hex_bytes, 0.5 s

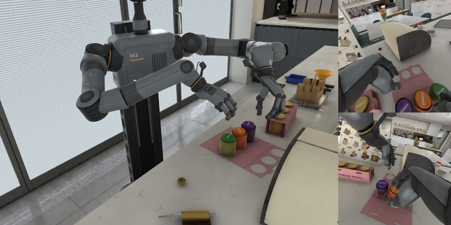R 194 455 899, 40 89 22, 65 -11 -75, 37, tips 17 19 124, 26 73 125, 6 72 125, -15 73 121. L 322 446 844, -33 92 -22, -67 -7 74, 20, tips 17 -28 124, 25 -64 125, 6 -66 125, -14 -65 121. Base. Camera 587, -2 45 89, 100 5 0

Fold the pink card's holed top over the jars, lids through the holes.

65765B95864E6C7743BF08028577EE7F67B57F58007D67F57FE7E18019125B6A55722747801D6C8017E87F68067FC7FF8008008008008008008008007FC
